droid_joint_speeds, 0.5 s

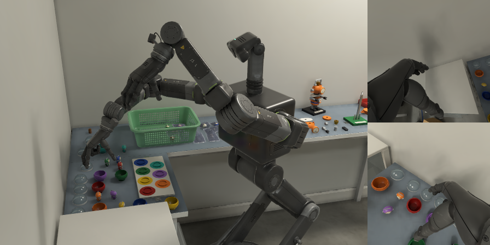R joints 91 62 -92 95 -107 56 -124, 560 -316 126, -5 26 -96, 97 -22 -11, 96, tips 15 -12 123, 23 106 124, 6 106 125, -10 40 66, -21 39 60. L joints 119 8 -56 63 63 -112 46, 526 40 515, 0 0 -100, -100 0 0, 96, tips 15 12 123, 21 -106 124, 4 -106 125, -13 -107 122, -28 -104 102. Torso joints 272. Base. Camera 1013 1034 952, -49 -76 -42, -84 54 0

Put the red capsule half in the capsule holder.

[0.34, -0.25, -0.52, -0.05, -0.17, -0.10, 0.07, 0.00, 0.000, 0.000, 0.000, 0.000, 0.000, 0.000, 0.000, 0.000, 0.000, 0.000, 0.000, 0.000, 0.000, 0.000, 0.000, 0.01, 0.00, 0.00, 0.00, 0.00, 0.00, 0.00, 0.00, 0.000, 0.000, 0.000, 0.000, 0.000, 0.000, 0.000, 0.000, 0.000, 0.000, 0.000, 0.000, 0.000, 0.000, 0.000, -0.001, 0.000, 0.000, 0.000]
